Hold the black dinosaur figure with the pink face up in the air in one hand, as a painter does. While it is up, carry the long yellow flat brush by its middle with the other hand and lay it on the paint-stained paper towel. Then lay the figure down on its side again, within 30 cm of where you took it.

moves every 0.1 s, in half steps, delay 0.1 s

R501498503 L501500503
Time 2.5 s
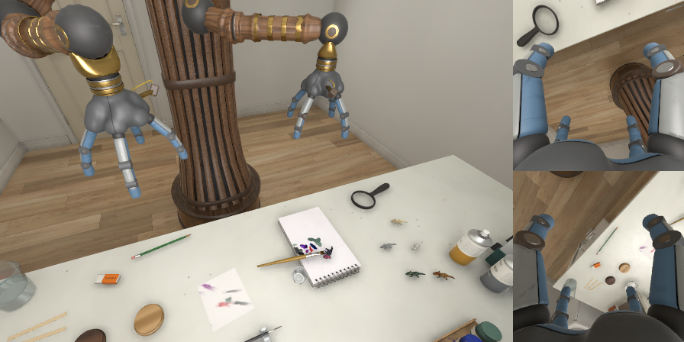C541 R427596368501600499531499405195t500390679i609500679m500609679r391500679e344533433 L552605438500600496432497427195t500610679i610500679m500390679r390500679e455532476

Li503500499r497500499
Li513500495r487500495
Li523500489r477500489
Li529500483r471500483
Li523500484r477500484
L501498503i514500489r486500489
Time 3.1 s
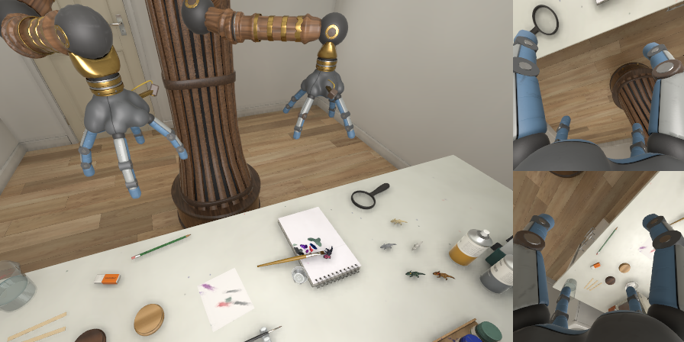C541 R427596368501600499531499405195t500390679i609500679m500609679r391500679e344533433 L553605438500600496432498427195t500610679i635500666m500390679r365500666e455532476

Li507500494r493500494
hold
hold
Ri503500499r497500499
Ri513500494r487500494
Ri523500489r477500489
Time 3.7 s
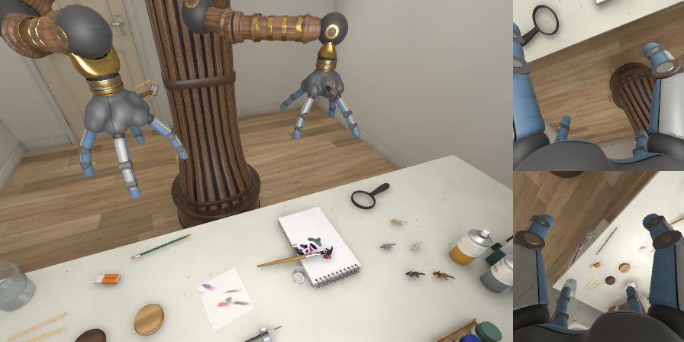C541 R427596368502600499531499405195t500390679i611500679m500609679r389500679e344533433 L552605438500600496432498427195t500610679i645500658m500390679r354500658e455532476

Ri526500486r474500486
Ri522500486r478500486
Ri516500488r484500488
hold
hold
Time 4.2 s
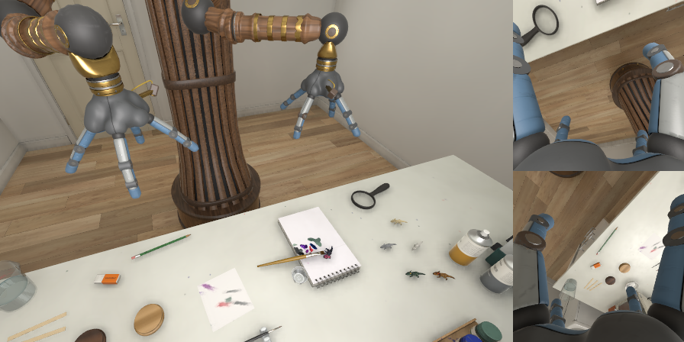C541 R427596368502600499531499405195t500390679i643500660m500609679r357500660e344533433 L552605438500600496432498427195t500610679i646500658m500390679r354500658e455532476

R504496502t500501500 L502496501t500499500m500501500
R513486500496502498500t500506500m500494500 L501484485499508497500t500494500m500506500
R524474496495502497500t500511500m500489500 L501470465496518494500t500488500m500512500
R534464494494502495500t500512500m500489500 L502456445495528493500t500489500m500512500
R540458491490504493500t500509500m500489500 L501446434494532490500t500491500m500511500
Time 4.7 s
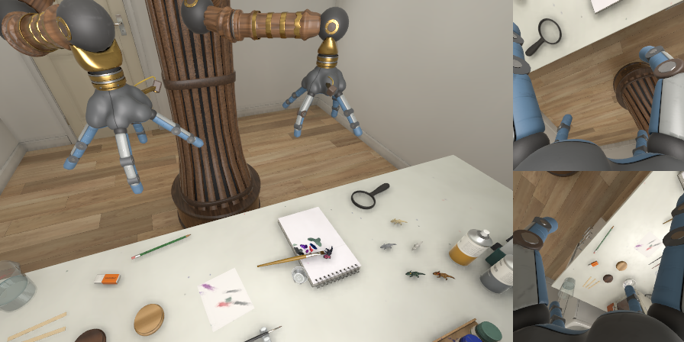C541 R431592367503600497530496405182t500399679i646500658m500601679r354500658e345532432 L553601432503600495425499434182t500601679i646500658m500399679r354500658e454531476

R545452489488504492500t500506500m500489500 L501442429493534488500t500494500m500511500
R548448488488504492500t500505500m500489500 L501442429493536488500t500495500m500511500
R551446487488504492500t500505500m500489500e521484475 L502444432492536489500t500495500m500511500
R553446488488504492500t500507500m500489500e522482473 L503444435492536489500t500493500m500511500
R553446488488504492500t500507500m500489500e525484476 L501444434492536489500t500492500m500511500
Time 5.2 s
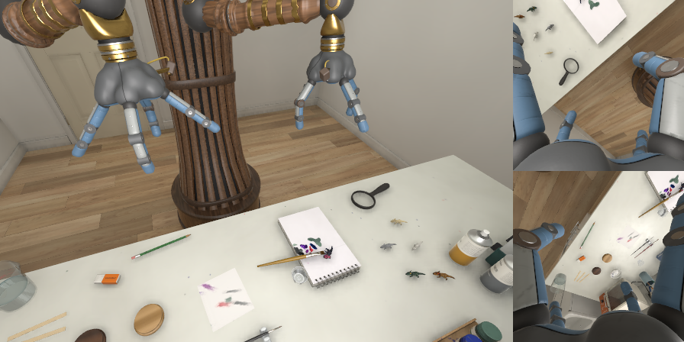C541 R444579362510599487525485405156t500409679i646500658m500585679r354500658e350530428 L553586412510599487408504462155t500591679i646500658m500415679r354500658e456530473

R551446487488506492500t500508500m500489500e527486477 L501444434492534489500t500492500m500512500
R551446487488506492500t500508500m500489500e527486477 L501444434492534489500t500492500m500512500
R550446489486504491500t500508500m500489500e527486477 L503446435492536489500t500492500m500512500
R551446487486504491500t500508500m500488500e526484479 L503444435492536489500t500492500m500512500
R553446488488504492500t500508500m500488500e528482478 L503444435492534489500t500492500m500512500
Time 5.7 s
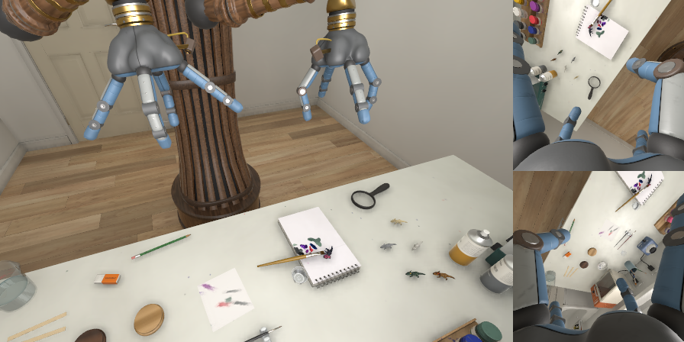C541 R457564358516596475519473406127t500422679i646500658m500569679r354500658e356526422 L554571393514596477401513495125t500578679i646500658m500433679r354500658e460526468

R553446488488504492500t500508500m500488500e531482477 L503444435491534487500t500492500m500512500
R550448489486504491500t500509500m500487500e530484479 L504446433491536487500t500490500m500512500
R550448489486504491500t500511500m500487500e530482479 L502442432492536489500t500489500m500512500
R550448489489504490500t500512499m500487496 L502440432492536489500t500488500m500513496
R545452489491504491500t500512500m500487491 L503442430492536489500t500488500m500513491
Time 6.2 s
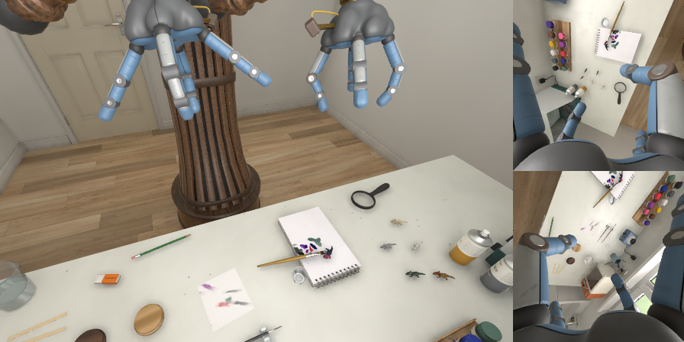C541 R471550353522591465512461409094t500436679i646500658m500550679r354500658e364521416 L554555373515593466407524527093t500563679i646500658m500450679r354500658e466521462

R540458491490504493500t500512500m500488488 L504444433492532489500t500487499m500511488
R532464493491502496500t500512500m500492490 L504452446493526492500t500487498m500507491e525466472
R526474497493502497500t500512495m500496494 L500464462494520495500t500487493m500504493
R515484501t500513490m500496495 L500480482t500489491m500504495
Rt500511488 Lt500490489
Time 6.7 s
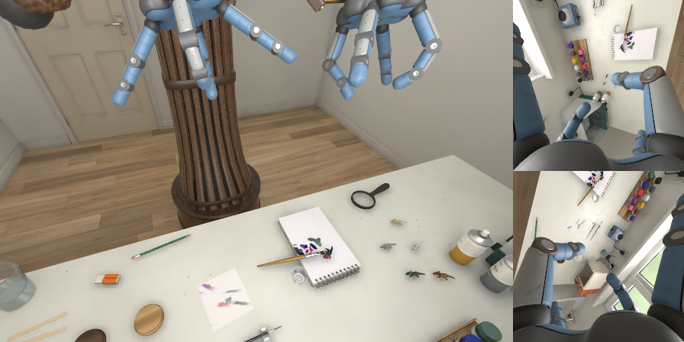C541 R481541350525587458508455411060t500455676i646500658m500535666r354500658e371518412 L554543357512590459418533548058t500543675i646500658m500465665r354500658e472513454

Rt500508491m500498498 Lt500495493
Rt500504494 Lt500496494
hold
Rt500501498 Lt500498498
R503498504t500501502i499500501m500495498r501500501 L502498505t500499502i498500502m500505497r502500502
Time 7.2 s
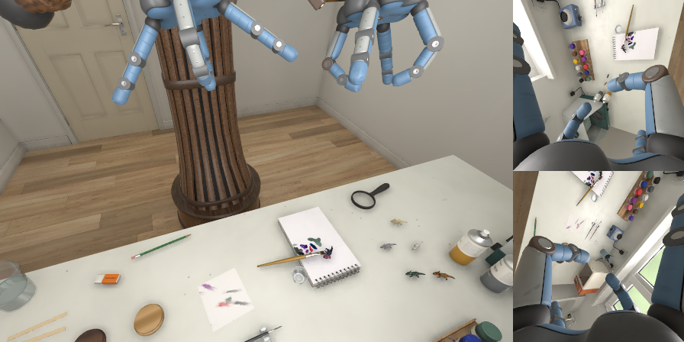C541 R481541350525587458508455411048t500466664i646500658m500533663r354500658e371517412 L554543357512590458418533547048t500534664i646500658m500467663r354500658e472512454

R502496505t500499502i500500499m500500499r500500499 L504498506t500501502i501500500m500499500r499500500
R502496505t500500499m500499499 Lt500500499m500501500
Rt500501497m500502501 Lt500499497m500498501
Ri505500496r495500496 Lm500499501
Ri505500496r495500496
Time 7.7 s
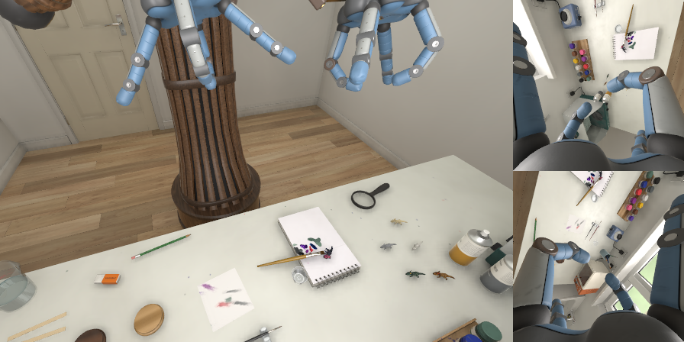C541 R481541350525587458508455411046t500466663i641500662m500532662r359500662e371517412 L555543357512590458418533547046t500533663i645500658m500468662r355500658e472512454

R501500503
R501504503m500501500e501502498 L501504503e506504496
R502512505e502510496 L500512504e506512496
R502518505e504520497 L502520505e506520496
R501524503e503526499 L503526504e506524496
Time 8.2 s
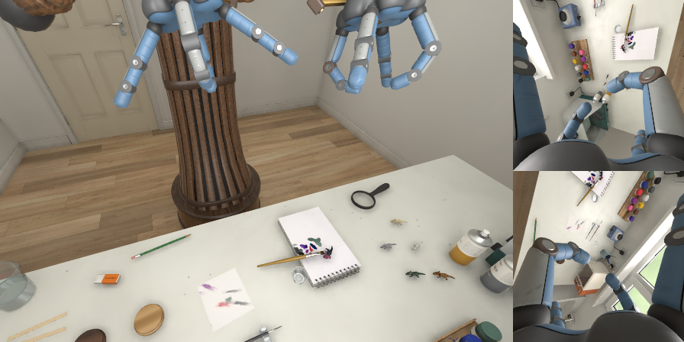C541 R481543351525587458508455411046t500467663i646500657m500533663r354500657e371519412 L554545358512590458418533547046t500533663i645500658m500467663r355500658e472514454

R501532503e503532499 L501532503e506530496
R501540503e503538499 L501538503e506536496
R501544503e503544499 L501544503e508542497
R501548503e504546502 L503550504e507546499
R503548504e504546502 L503550504e507544499
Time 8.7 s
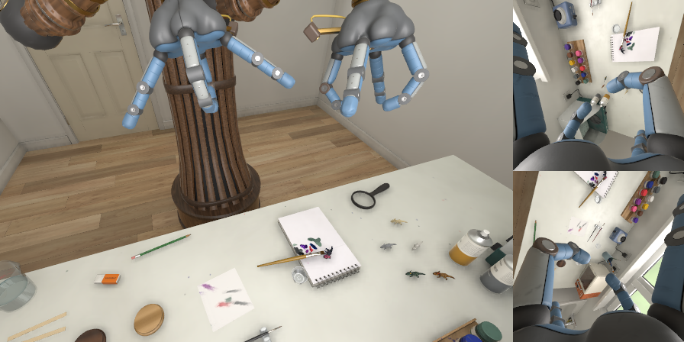C541 R481554350525587458508455411047t500467663i646500657m500533663r354500657e371528412 L555556357512590458418533547046t500533663i645500658m500467663r355500658e473524454

R503542504e504542500 L501542503e505540498
R502538505e503540499 L500538504e506538496
R500538504e503540499 L500536504e506538496
R501538503e503540499 L501538503e506538496
R501540503e503540499 L501540503e506538496
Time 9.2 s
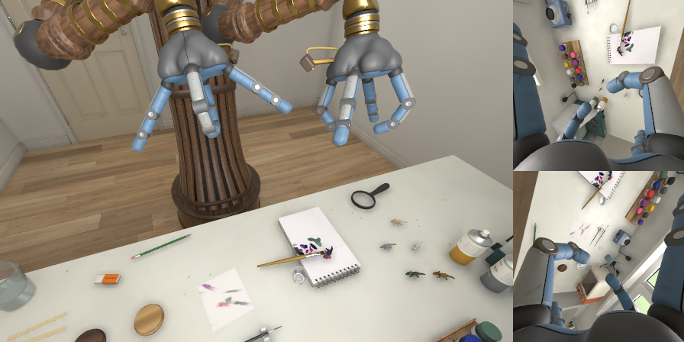C541 R481566351525587458508454411047t500467663i646500657m500533663r354500657e371540413 L554568358512590458418533547046t500533663i645500658m500467663r355500658e473536455

R503538504e504540497 L503540504e506538496
R503540504e503540499 L503540504e506540496
R503542504e503542499 L501542503e508540497
R501540503e503542499 L501540503e506540496
R500540504e503542499 L501540503e506540496
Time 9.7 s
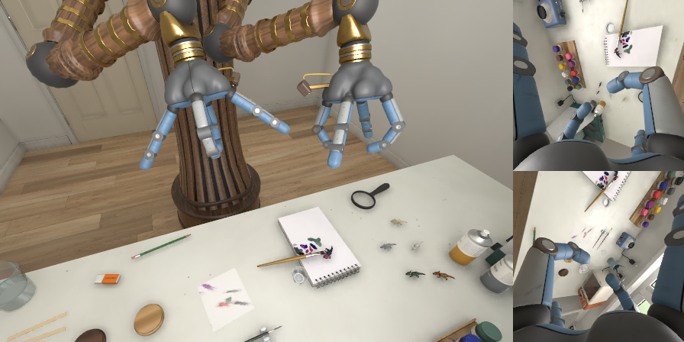C541 R481578351526587458508455411047t500467663i646500657m500533663r354500657e371552413 L555580357512590458418533547046t500533663i645500658m500467663r355500658e473547455

R501538503e503540499 L501538503e506540496
R501538503e503540499 L500538504e506538496
R501540503e503542499 L502542505e505540498
R501540503e503542499 L501540503e506540496
R501542503e503542499 L501542503e506540496
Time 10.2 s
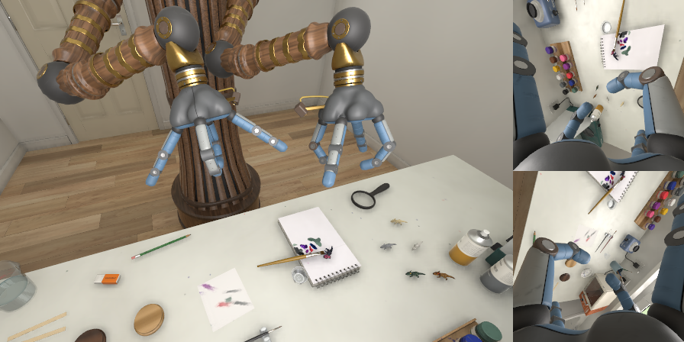C541 R481589351526587458508455411047t500467663i646500657m500533663r354500657e371563413 L555591358512590458418533547046t500533663i645500658m500467663r355500658e473559455

R503538504e503540499 L501540503e506538496
R501536503e503540499 L501538503e506538496
R501538503e503540499 L501538503e506540496
R501542503e503542499 L501542503e505542498
R501542503e503542499 L501542503e505542498
